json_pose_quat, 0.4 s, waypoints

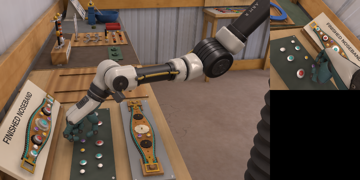R 573 -410 10, 3 0 -100, 100 -5 3, 11, tips 18 29 106, 18 65 108, 6 44 74, -10 40 66, -21 39 59. Base. Camera 749 207 498, -45 -77 -46, -86 51 0
{"arm": {"position": [0.573, -0.410, 0.010], "rotation": [0.009, 0.723, 0.690, 0.012], "gripper": 0.011, "thumb": [0.018, 0.029, 0.106], "index": [0.018, 0.065, 0.108], "middle": [0.006, 0.044, 0.074], "ring": [-0.010, 0.040, 0.066], "little": [-0.021, 0.039, 0.059]}, "base": [0.000, 0.000, 0.000]}

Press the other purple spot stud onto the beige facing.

{"arm": {"position": [0.572, -0.410, -0.003], "rotation": [0.010, 0.723, 0.691, 0.012], "ring": [-0.010, 0.040, 0.065], "little": [-0.021, 0.040, 0.058]}}
